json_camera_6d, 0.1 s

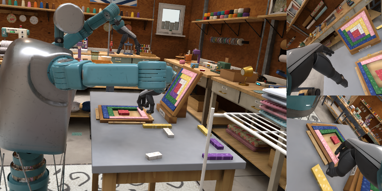R 8 79 1220, -9 97 22, -58 -23 78, 19, tips 17 23 107, 17 71 108, 7 43 74. L -79 -231 1397, -8 97 23, -87 4 -48, 96, tips 15 12 123, 21 -106 124, 4 -106 125. Base. Camera 411, 8 -97 -23
{"right": {"position": [0.008, 0.079, 1.220], "rotation": [-0.810, 0.052, -0.584, -0.579, -0.230, 0.783], "gripper": 0.019, "thumb": [0.017, 0.023, 0.107], "index": [0.017, 0.071, 0.108], "middle": [0.007, 0.043, 0.074]}, "left": {"position": [-0.079, -0.231, 1.397], "rotation": [0.479, 0.237, -0.845, -0.874, 0.039, -0.484], "gripper": 0.096, "thumb": [0.015, 0.012, 0.123], "index": [0.021, -0.106, 0.124], "middle": [0.004, -0.106, 0.125]}, "base": [0.000, 0.000, 0.000]}

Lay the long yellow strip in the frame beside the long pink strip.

{"right": {"position": [0.030, 0.086, 1.210], "rotation": [-0.891, 0.015, -0.454, -0.445, -0.238, 0.864], "gripper": 0.020, "thumb": [0.016, 0.023, 0.107], "index": [0.017, 0.071, 0.108], "middle": [0.007, 0.043, 0.074]}, "left": {"position": [-0.079, -0.231, 1.397], "rotation": [0.479, 0.237, -0.845, -0.874, 0.039, -0.484], "gripper": 0.096, "thumb": [0.015, 0.012, 0.123], "index": [0.021, -0.106, 0.124], "middle": [0.004, -0.106, 0.125]}, "base": [0.000, 0.000, 0.000]}
